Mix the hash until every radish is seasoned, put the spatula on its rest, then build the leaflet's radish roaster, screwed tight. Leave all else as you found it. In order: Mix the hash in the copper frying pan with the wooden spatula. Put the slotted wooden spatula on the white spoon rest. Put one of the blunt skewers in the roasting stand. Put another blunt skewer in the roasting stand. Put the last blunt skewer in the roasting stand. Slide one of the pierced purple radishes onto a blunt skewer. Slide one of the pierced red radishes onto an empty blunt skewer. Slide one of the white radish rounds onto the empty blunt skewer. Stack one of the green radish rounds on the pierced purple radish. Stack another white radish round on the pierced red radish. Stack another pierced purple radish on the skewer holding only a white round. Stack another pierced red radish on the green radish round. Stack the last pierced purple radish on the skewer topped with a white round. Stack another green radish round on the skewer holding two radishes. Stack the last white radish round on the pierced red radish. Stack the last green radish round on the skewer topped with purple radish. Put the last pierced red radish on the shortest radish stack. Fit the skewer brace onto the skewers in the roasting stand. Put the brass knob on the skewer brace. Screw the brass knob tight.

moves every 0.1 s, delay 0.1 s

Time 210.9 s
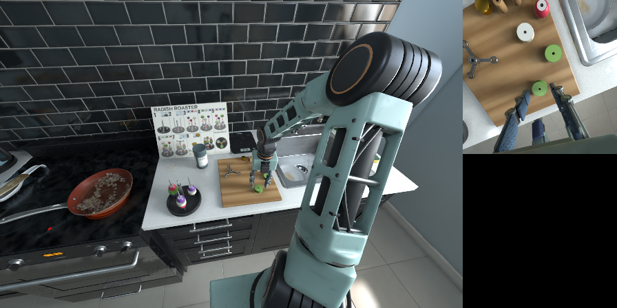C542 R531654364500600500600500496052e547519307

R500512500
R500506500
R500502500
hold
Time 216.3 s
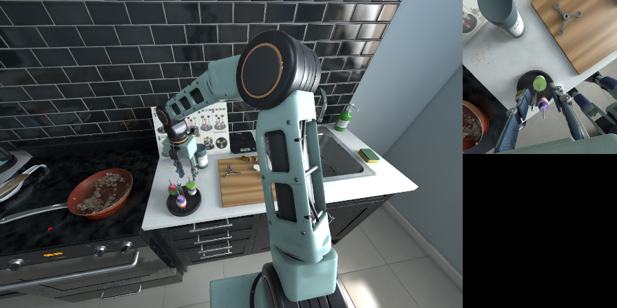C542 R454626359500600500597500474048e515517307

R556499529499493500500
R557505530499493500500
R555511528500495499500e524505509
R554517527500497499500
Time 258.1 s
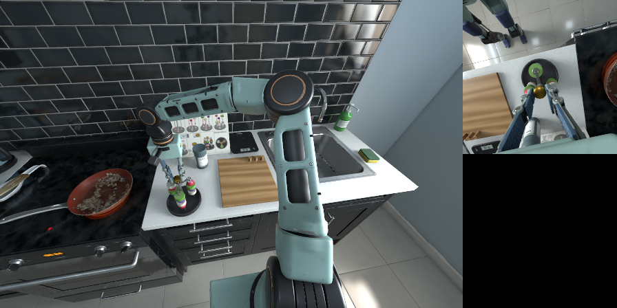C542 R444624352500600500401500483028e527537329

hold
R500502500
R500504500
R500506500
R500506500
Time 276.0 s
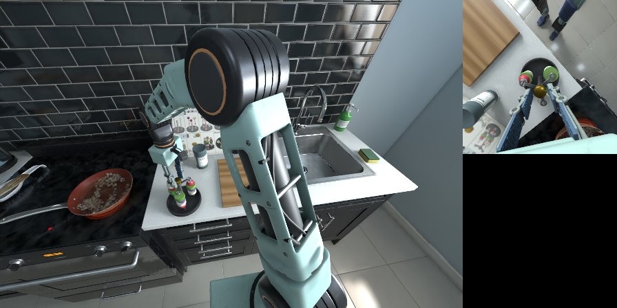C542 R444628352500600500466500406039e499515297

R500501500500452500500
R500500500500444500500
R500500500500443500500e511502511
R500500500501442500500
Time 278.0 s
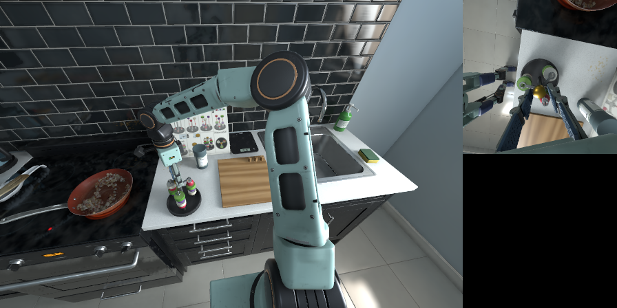C542 R444628352500600500436500577039e520527320

R500500500500442500500e512517516
R500500500500442500500
R500500500500447500477
R500500500500468500500
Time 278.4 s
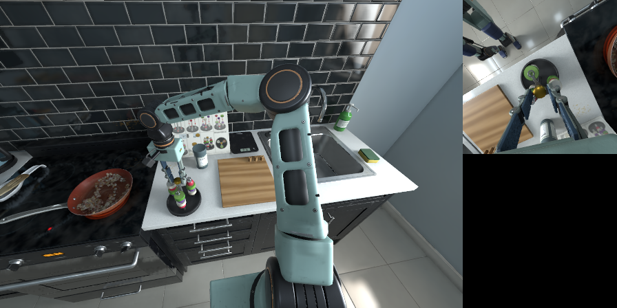C542 R444627352500600500400500501039e525533326

hold
hold
hold
hold
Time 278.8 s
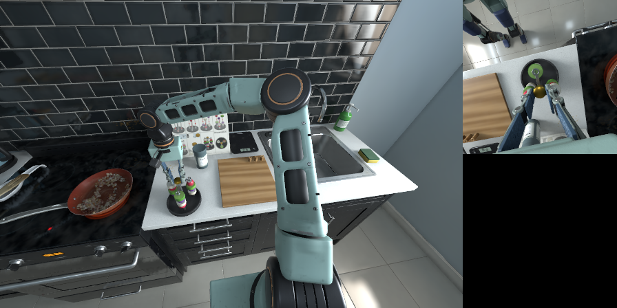C542 R444627352500600500401500483029e526536328

R500500500500506500500
R500500500500526500500
R500501500500547500500e494487489
R500501500500557500500
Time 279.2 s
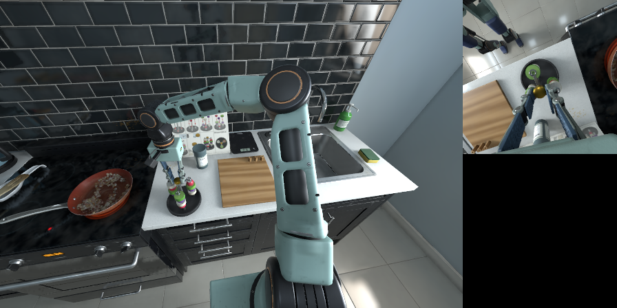C542 R444627352500600500400500510028e525534327

R500501500500558500500
R500501500500559500500e489486485
R499501500500558500500
R499501500500558500500
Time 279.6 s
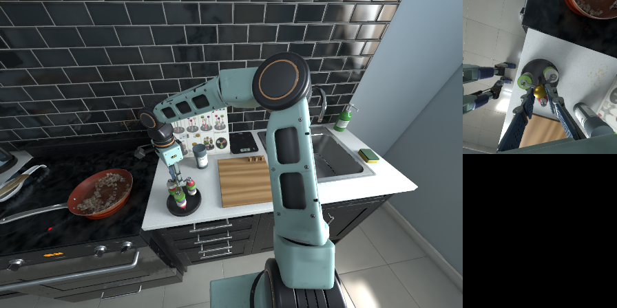C542 R444627352500600500444500583028e521528321

R499501501500558500500
R499501501500558500500
R499502501499558500500e489493488
R499502501499558500500
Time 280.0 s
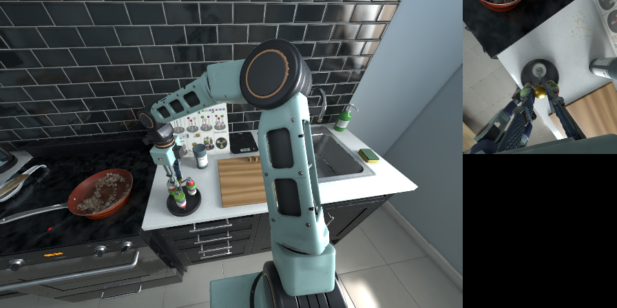C542 R444627352500600500526500597028e515522314

R499502501499559500500
R499502501500558500500
R499502501500558500500e490496491
R499502502500557500500
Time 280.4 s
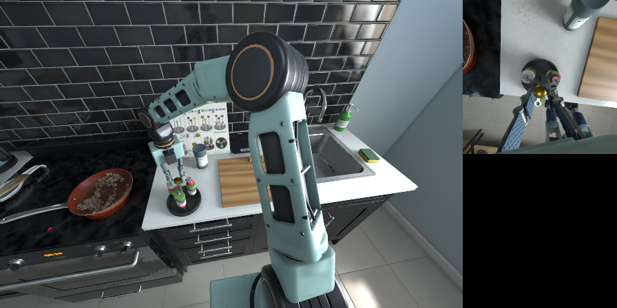C542 R444627352500600500591500541028e510519308

R499502502499557500500
R499502502499558500500
R499502502500559500500
R499502502500558500500
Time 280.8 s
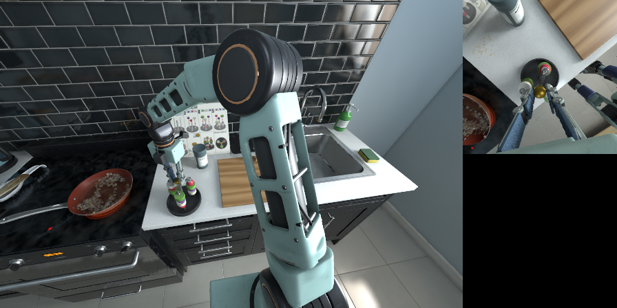C542 R444627352500600499590500457028e506517304

R499502502500557500500
R499502502500559500500
R499502501500558499500e492499493
R499502501500558500500
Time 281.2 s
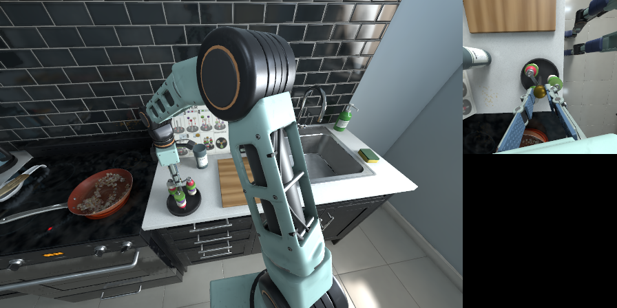C542 R444627352500600500525500403028e502516300

R499501502499552500500
R499501501499531500500
R499501501500510500500
hold
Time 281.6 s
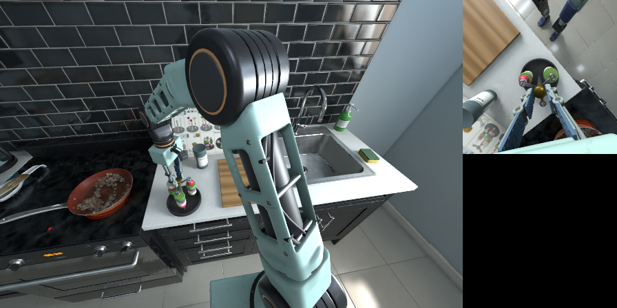C542 R444627352500600500465500406028e499516297

R499501501500500500500
hold
hold
R499501501500499500510
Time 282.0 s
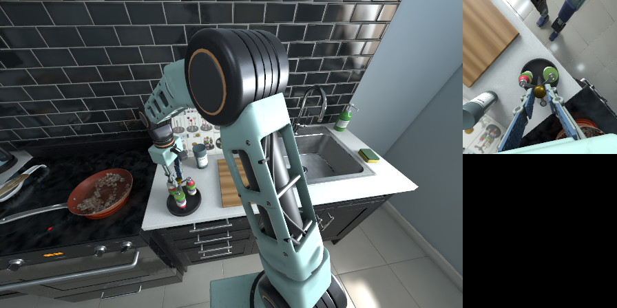C542 R444627352500600500464500407028e499516297

hold
hold
R500501500
R500500500500494500500
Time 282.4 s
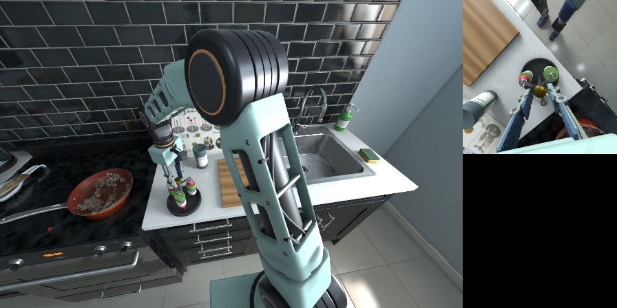C542 R444628352500600500465500406039e499516297

R500500500500473500500
R500500500500452500500
R501500500501444500500
R501500500501443500500
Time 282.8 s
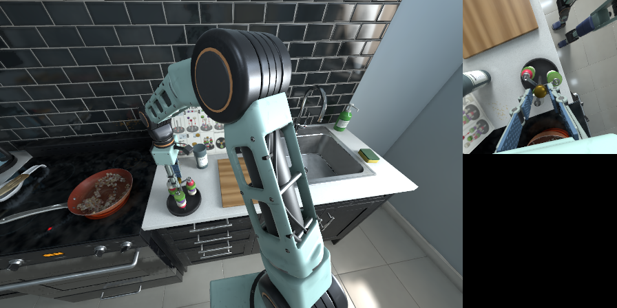C542 R444628352500600500513500401039e500516298

R500500499500441500500e511502511
R500500500500442500500
R500500501500442500500
R500500499500442500500
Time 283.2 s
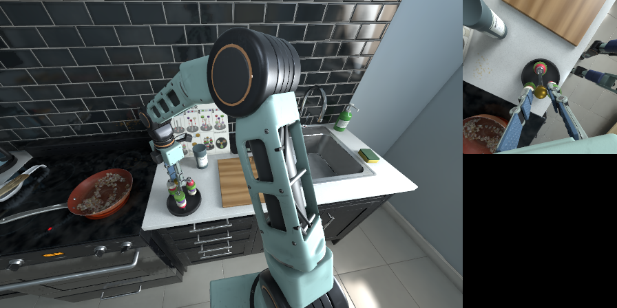C542 R444628352500600500584500446039e504517302

R500500500501442500500
R501500500501442500500e512505512
R500500500500442500500
R500500500500443500500
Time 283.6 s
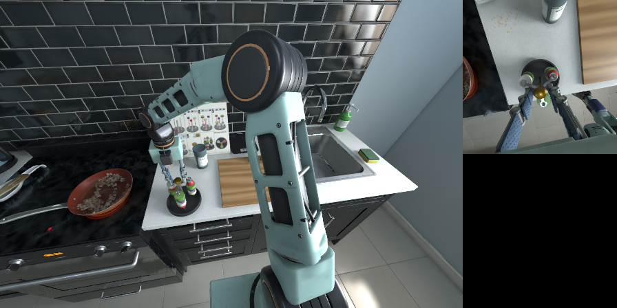C542 R444627352500600500595500530039e509518307

R500500500500442500500
R500501499500441499500
R500500500500441500500e512509515
R500500500500443500500
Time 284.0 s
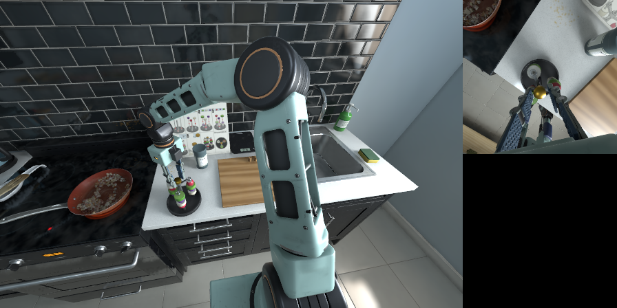C542 R444627352500600500538500592039e513521312

R501500500501442500500
R500500500501441500500e512511516
R500500500500442500500
R500500500500443500500
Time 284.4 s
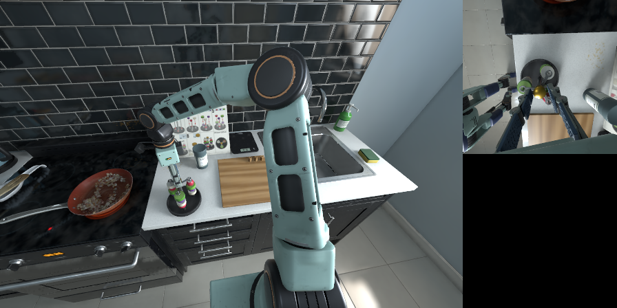C542 R444627352500600500454500589039e519525318

R500500500500442500500
R500500499500442500500e511517516
R500501500500441500500
R500501500500447500477
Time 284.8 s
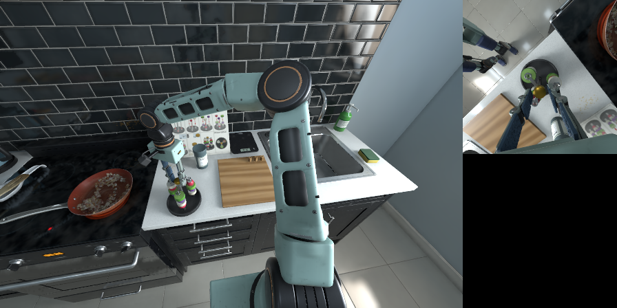C542 R444627352500600500402500522039e524531325

R500500500500469500500
R500500500500489500500
hold
hold
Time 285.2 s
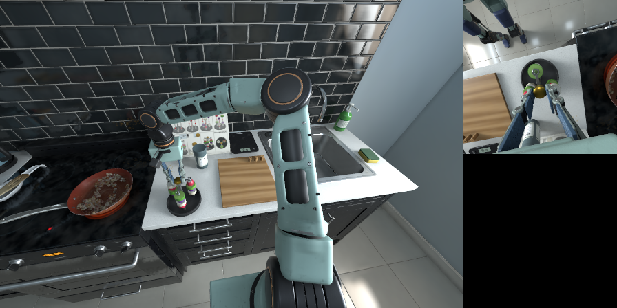C542 R444627352500600500402500482029e526536328

hold
R500500500500506500500
R500500500500525500500
R500500500500544500500e494488490
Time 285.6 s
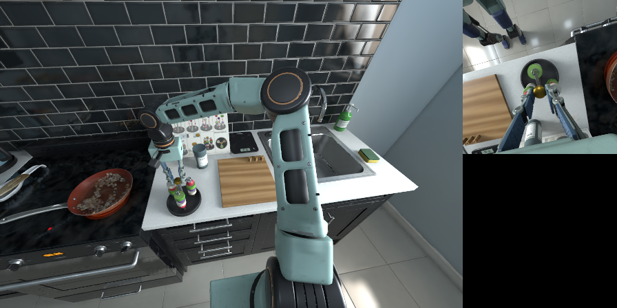C542 R444627352500600500400500491028e526535328

R500500500500552500500
R500501500500553500500
R500501500500554500500
R500501500500554500500e490488487
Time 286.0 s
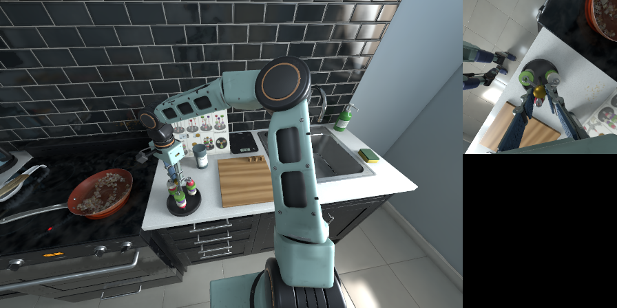C542 R444627352500600500422500563028e522529323

R499501500500554500500
R499501501500554500500
R499501501499554500500
R499501501499553500500
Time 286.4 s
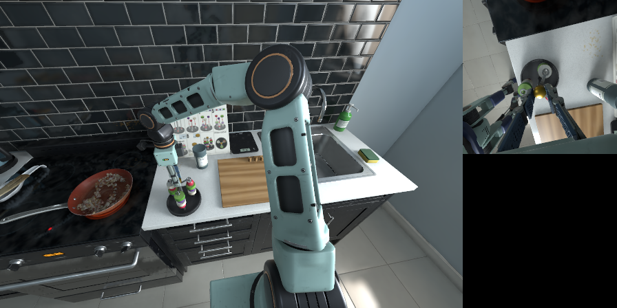C542 R444628352500600500492500600028e517524317

R499501501499554500500e490494489
R499501501500555500500
R499501501500553500500
R499501501499554500500
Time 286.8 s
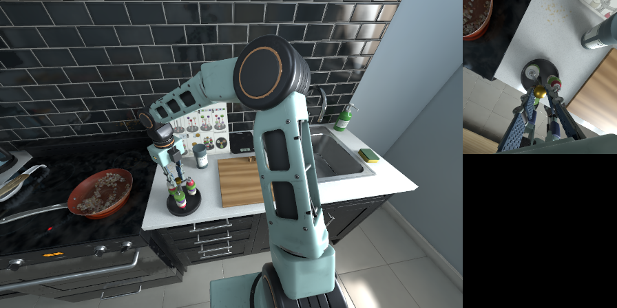C542 R444627352500600500566500575028e513520311

R499501501499554500500
R499501501500554500500
R499501501500554500500e492497492
R499501501500550500500
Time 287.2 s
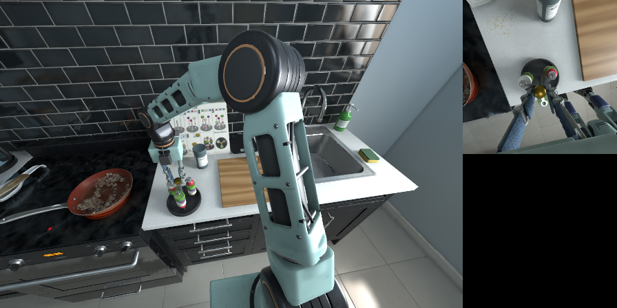C542 R444628352500600500600500504028e508518306

R499501502500539500500
R499501502500529500500
R499501502500524500500
R499501501500524500500
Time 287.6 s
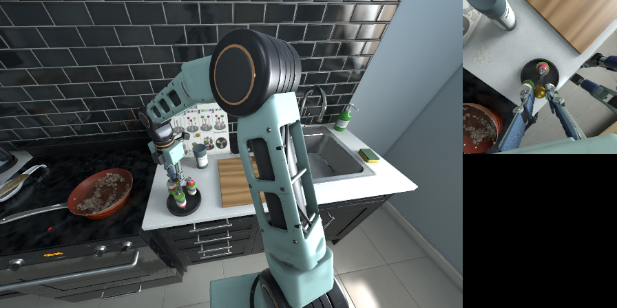C542 R444628352500600500587500451028e505517304

R499501501500524500500
R499501501500523500500
R499501502500523500500
R499501502500523500500
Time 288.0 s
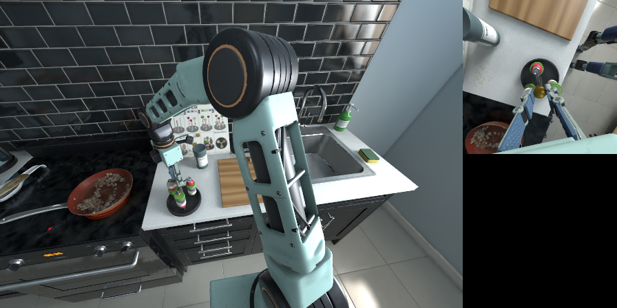C542 R444628352500600500564500423028e503516301

R499501502500523500500
R499501501500522500500
R500500500500496500500
hold
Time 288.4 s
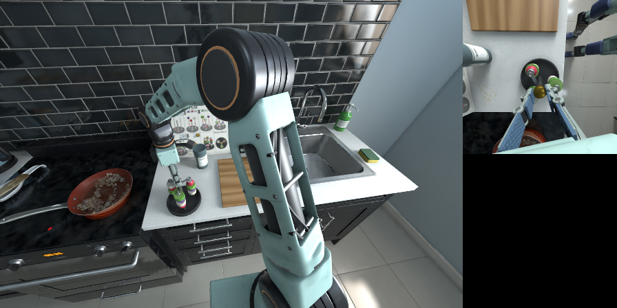C542 R444628352500600500539500408028e501516300

hold
hold
hold
R500501500500503500500
R500502500500506500500
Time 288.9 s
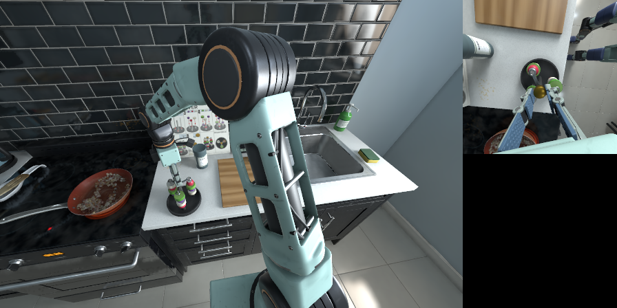C542 R444628352500600500548500413028e502516300

R500502500500508500500
R500502500500509500500
R500502500500510500500
R500502500500510500500
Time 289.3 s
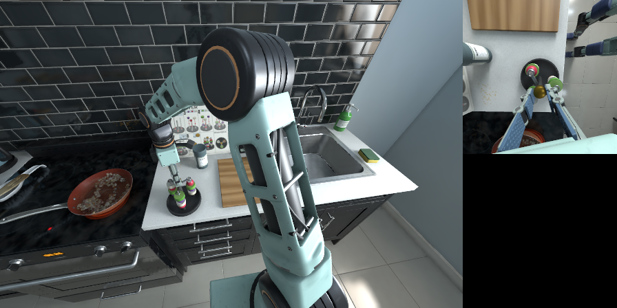C542 R444628352500600500539500408028e501516300

R500502500500510500500
R500502500500510500500
R500502500500510500500
R500502500500509500500
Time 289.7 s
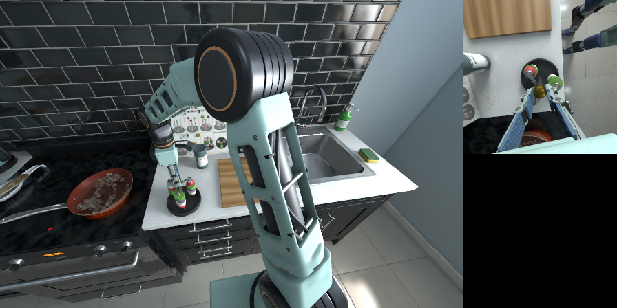C542 R444628352500600500527500404029e501516299

R500502500500507500500
hold
hold
R500502501499501500515
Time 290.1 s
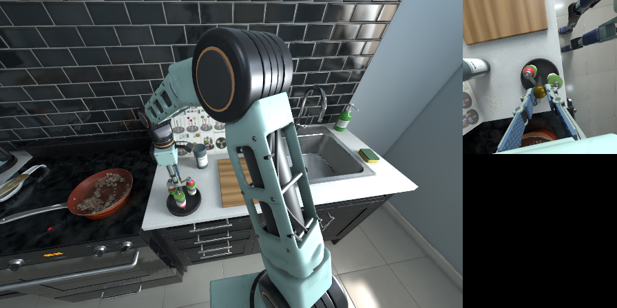C542 R444628352500600500521500402029e500516299

hold
R500501500500501500500
R500500499
R500498499
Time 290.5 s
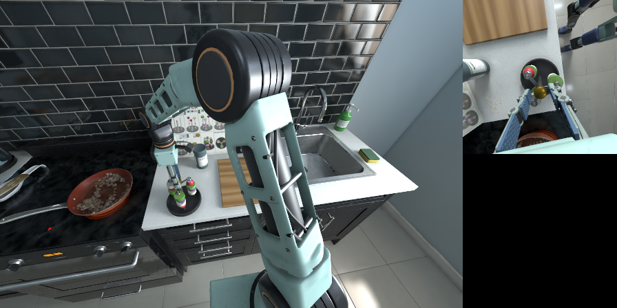C542 R444628352500600500520500402044e500516299

R500489500
R501477499500499500536
R506468494500493500500
R511465488500486500500
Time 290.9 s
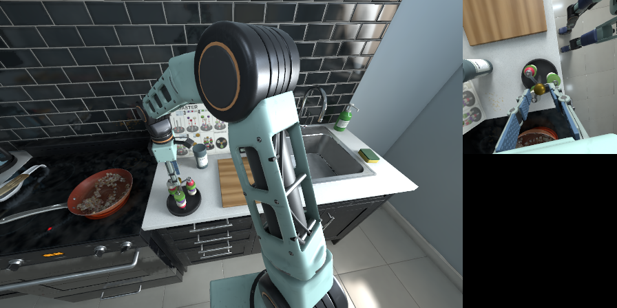C542 R444622351500600500522500402050e502515297

R516468481500478500500
R520473477500473500500
R521477476500472500500
R521478476500472499500
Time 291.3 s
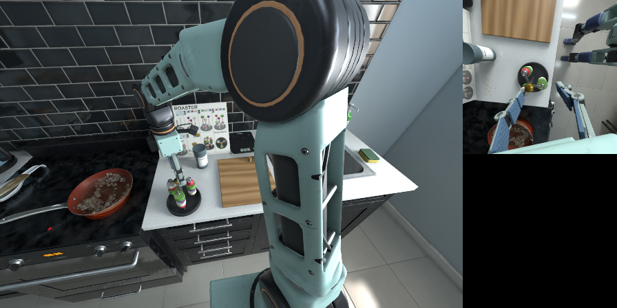C542 R452608343500600501554501416080e510508286

R518480479500475499500
R515483482499479499500
R511488487499485499500
R508493492499490499500
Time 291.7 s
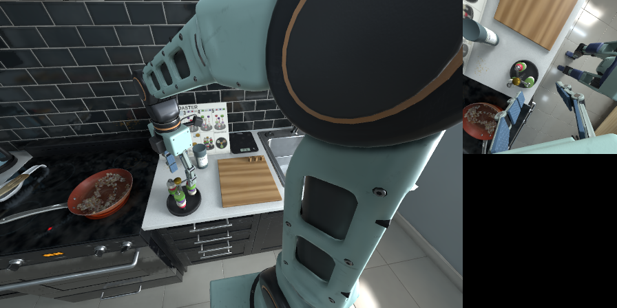C542 R459600334500600501579501439080e517504274

R503496496499495500500
R501499499500498500500
hold
R500500500
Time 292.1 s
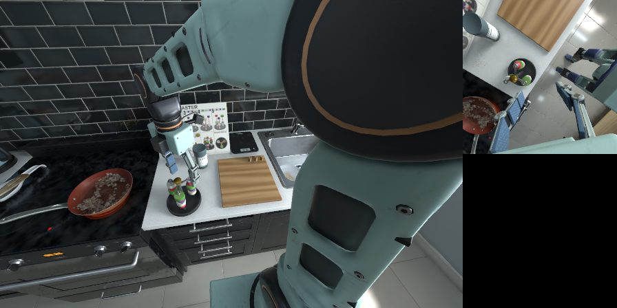C542 R460599333500600500584500445080e518503270

hold
hold
hold
hold
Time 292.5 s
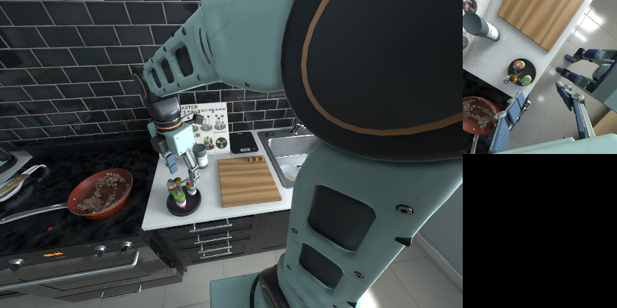C542 R460598333500600500584500445080e518503271

hold
hold
hold
hold
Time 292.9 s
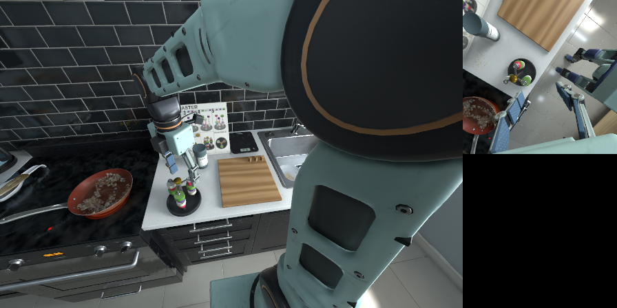C542 R460598333500600500583500445080e518503271

done
